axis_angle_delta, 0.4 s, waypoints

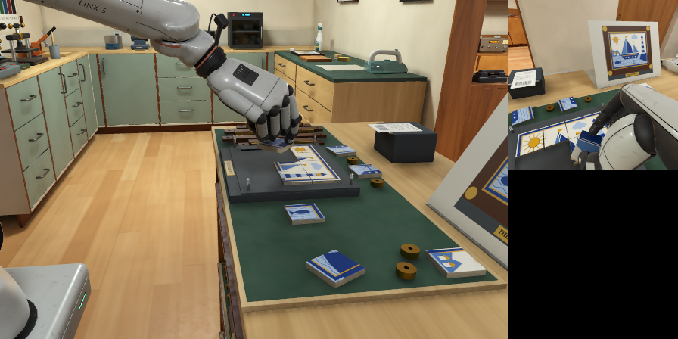R 576 253 109, 31 40 -86, 78 -62 0, 19, tips 22 39 177, 21 93 178, 9 64 89, -14 61 80, -31 59 72. Base. Camera 421 -562 346, 12 93 -36, 99 -13 1

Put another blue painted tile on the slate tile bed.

position: 1.3 3.5 -0.6; rotation: 0.00 0.02 -1.00 24.3; gripper: 0.3; thumb: 0.2 2.0 -0.6; index: 0.3 -1.9 -0.6; middle: 0.0 0.0 0.0; ring: 0.0 0.0 0.0; little: 0.1 0.0 0.0
base: 0.0 0.0 0.0
